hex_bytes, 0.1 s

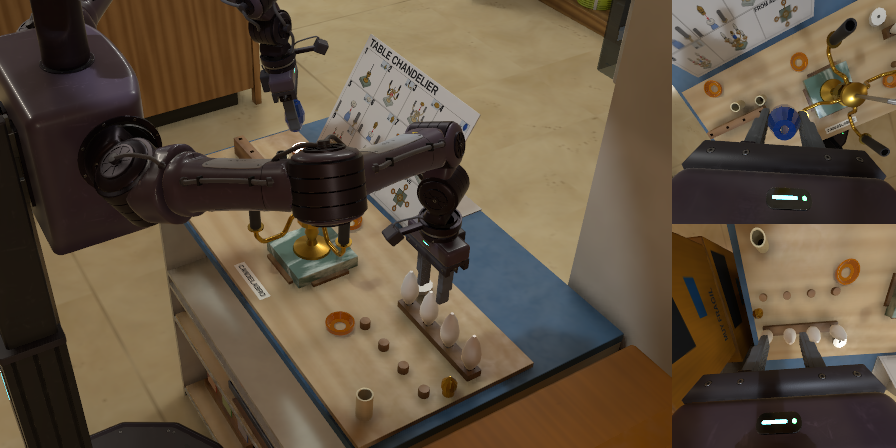R 174 1014 1099, 0 100 0, -51 0 86, 43. L -75 963 1553, 21 98 1, 1 0 -100, 41. Base. Camera 2022, 1 62 78, 100 -1 0

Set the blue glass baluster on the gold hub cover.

8017FC8018008008009B086F94B78E800800800B7E800800800
